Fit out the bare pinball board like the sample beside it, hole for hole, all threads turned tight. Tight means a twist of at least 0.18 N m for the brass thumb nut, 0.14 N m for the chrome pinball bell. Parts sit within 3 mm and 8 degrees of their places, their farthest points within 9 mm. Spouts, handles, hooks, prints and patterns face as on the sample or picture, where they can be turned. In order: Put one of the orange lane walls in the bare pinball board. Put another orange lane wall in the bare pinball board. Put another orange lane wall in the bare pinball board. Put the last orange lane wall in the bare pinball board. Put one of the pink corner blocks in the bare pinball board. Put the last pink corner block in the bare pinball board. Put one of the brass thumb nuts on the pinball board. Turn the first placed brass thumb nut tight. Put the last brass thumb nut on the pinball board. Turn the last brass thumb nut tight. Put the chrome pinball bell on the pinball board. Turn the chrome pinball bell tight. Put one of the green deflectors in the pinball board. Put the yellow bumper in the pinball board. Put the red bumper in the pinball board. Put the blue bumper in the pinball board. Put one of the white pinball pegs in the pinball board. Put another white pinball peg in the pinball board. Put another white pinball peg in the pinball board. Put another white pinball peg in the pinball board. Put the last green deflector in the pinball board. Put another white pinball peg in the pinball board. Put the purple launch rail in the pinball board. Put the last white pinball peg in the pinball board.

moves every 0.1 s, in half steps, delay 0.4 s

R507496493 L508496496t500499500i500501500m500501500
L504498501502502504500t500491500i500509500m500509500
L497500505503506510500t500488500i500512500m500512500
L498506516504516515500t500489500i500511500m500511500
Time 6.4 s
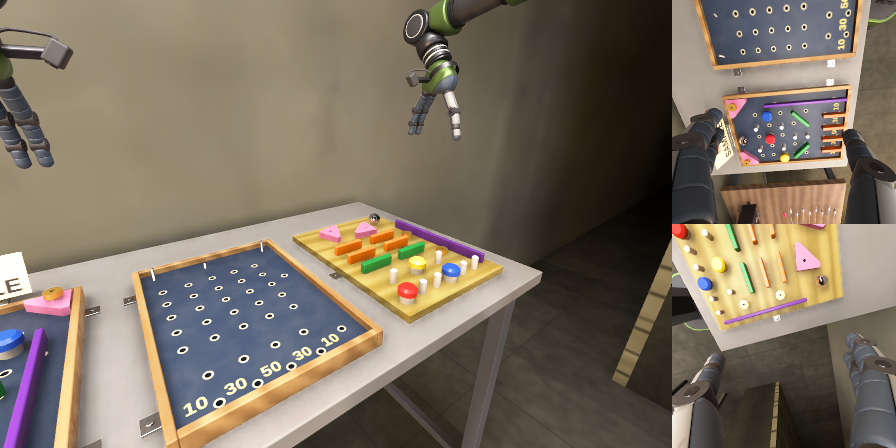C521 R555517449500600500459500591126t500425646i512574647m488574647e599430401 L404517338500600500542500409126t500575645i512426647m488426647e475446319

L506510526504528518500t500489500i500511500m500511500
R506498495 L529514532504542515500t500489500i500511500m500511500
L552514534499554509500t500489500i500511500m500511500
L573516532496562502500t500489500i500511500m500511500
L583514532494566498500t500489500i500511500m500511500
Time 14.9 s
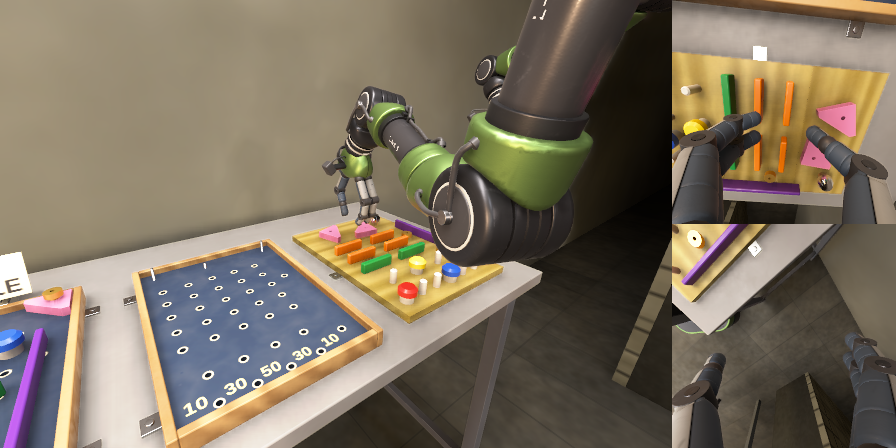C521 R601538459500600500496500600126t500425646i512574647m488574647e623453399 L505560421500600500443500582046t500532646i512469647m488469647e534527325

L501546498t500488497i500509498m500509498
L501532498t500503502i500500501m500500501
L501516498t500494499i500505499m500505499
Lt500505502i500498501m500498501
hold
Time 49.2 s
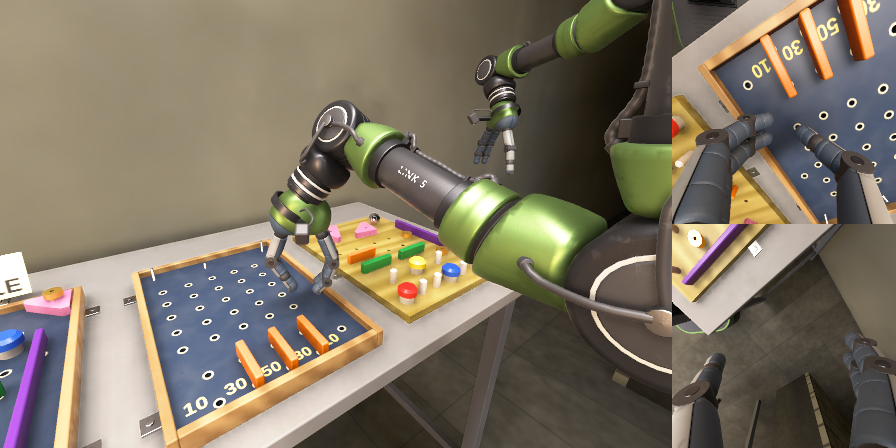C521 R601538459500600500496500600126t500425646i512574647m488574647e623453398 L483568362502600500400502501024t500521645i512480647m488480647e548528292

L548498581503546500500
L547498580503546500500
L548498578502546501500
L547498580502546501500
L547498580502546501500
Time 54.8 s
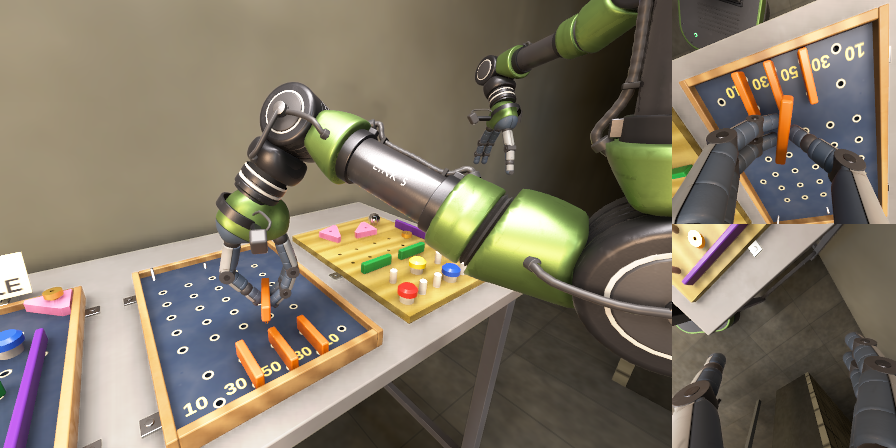C521 R601538459500600500496500600126t500425646i512574647m488574647e623453398 L468564344504600502403505476006t500512644i512489646m488489646e550528296

L471540450499476502500
L483552468499486502500
L493546485
L499532494
L501516498
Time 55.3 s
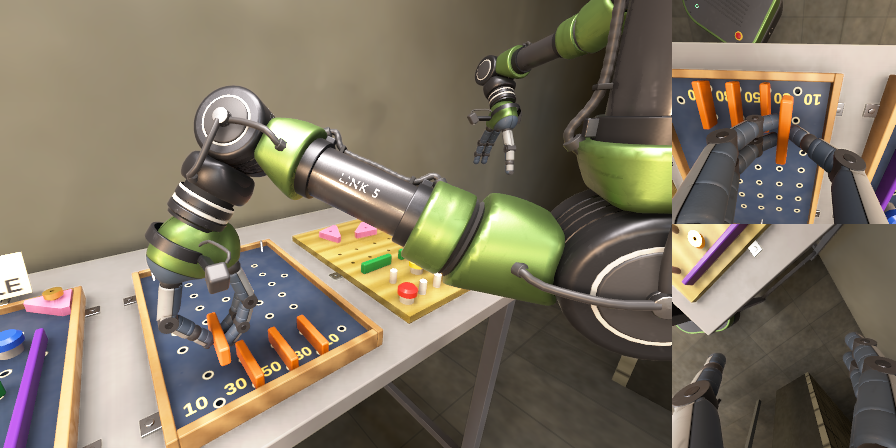C521 R601538459500600500496500600126t500425646i512574647m488574647e623453398 L458566327505600504415506447006t500512644i512489646m488489646e548528301

hold
hold
hold
L501498498500498500500
L504500498
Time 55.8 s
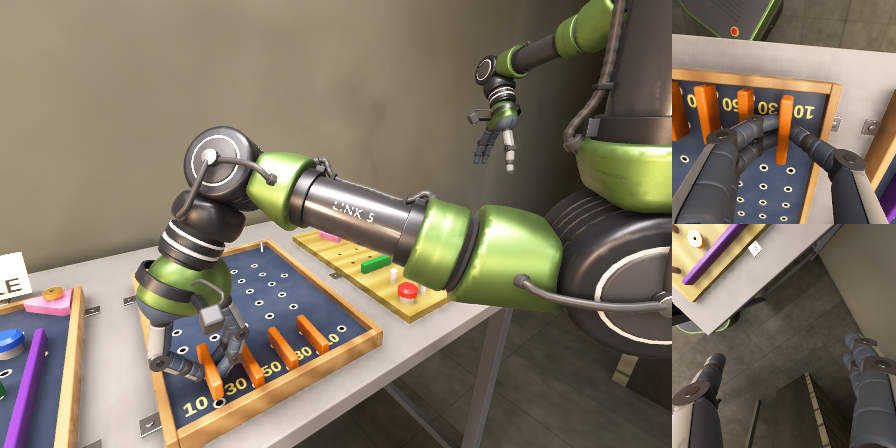C521 R601538459500600500496500600126t500425646i512574647m488574647e623453398 L456575324504600504418505444006t500512644i512489646m488489646e548528302

L504504498
L504508498
L501512498
L501512498
L501512498
L502512497
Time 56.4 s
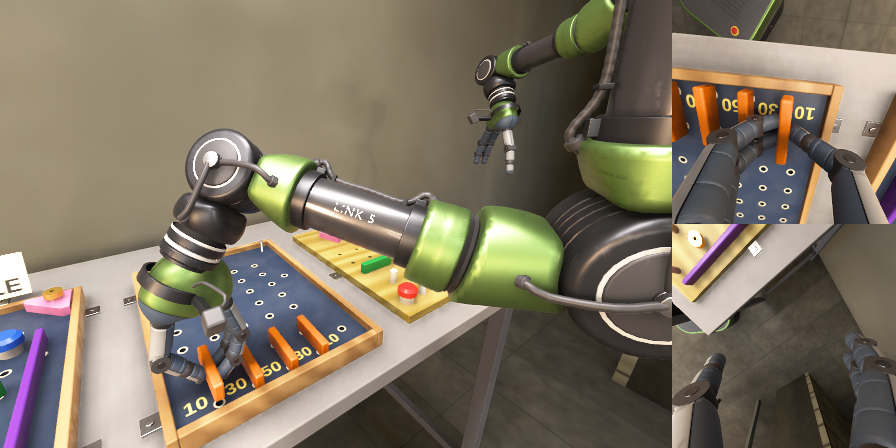C521 R601538459500600500496500600126t500425646i512574647m488574647e623453398 L456575324504600504418505443006t500512644i512489646m488489646e549528302

L502514497
L502516497
L502518497
L502518497
L502520497
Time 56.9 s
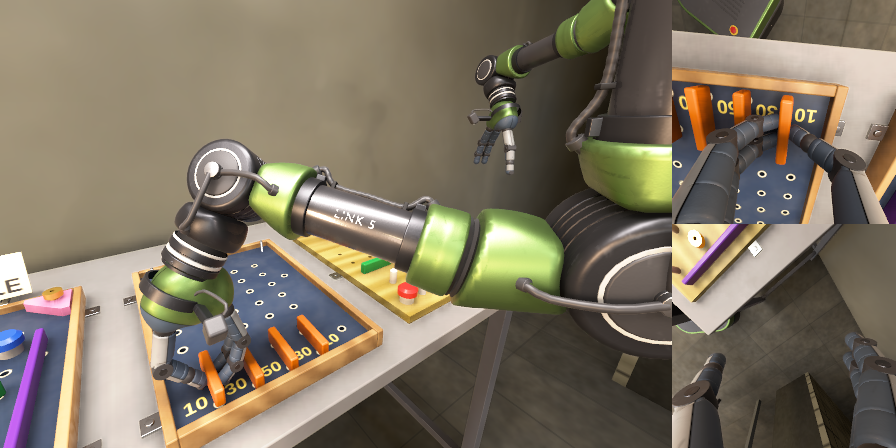C521 R601538459500600500496500600126t500425646i512574647m488574647e623453398 L456578324504600504418505443006t500512644i512489646m488489646e549528301

L502520497
L502524497
L502528497t500480490m500517493
L498502499500500500500
L501500498
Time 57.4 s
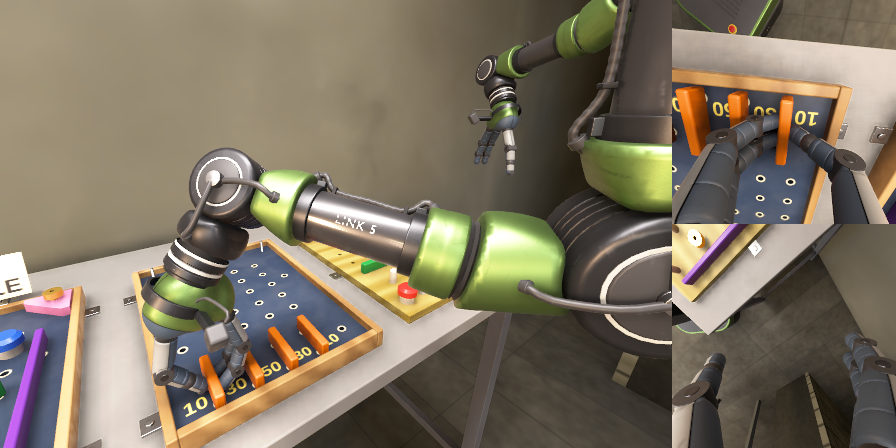C521 R601538459500600500496500600126t500425646i512574647m488574647e623453398 L456580324504600504418505443006t500512644i512489646m488489646e549528301

hold
L501502498
hold
hold
Lt500481491i500516493m500517493
